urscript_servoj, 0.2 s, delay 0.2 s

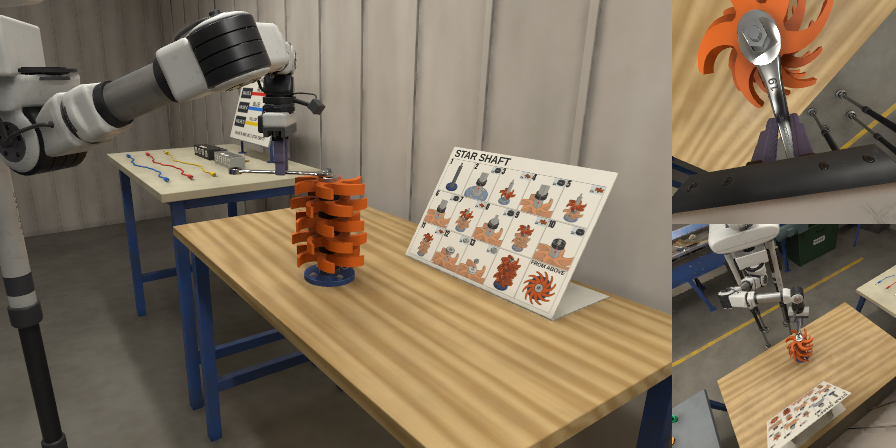R joints 38 110 -84 112 -70 88 99, 653 161 248, 0 0 -100, -40 -92 0, 19. Torso joints 628. Base. Camera 467 -912 446, 26 92 -29, 96 -28 0
servoj([0.6560, 1.9156, -1.4684, 1.9590, -1.2135, 1.5338, 1.7228])
rq_move(212)
set_torso([0.628])
set_base([0.000, 0.000, 0.0000])

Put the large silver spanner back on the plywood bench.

servoj([0.6878, 1.9031, -1.4110, 2.0570, -1.2029, 1.5455, 1.7724])
rq_move(255)
set_base([0.000, 0.000, -0.0002])
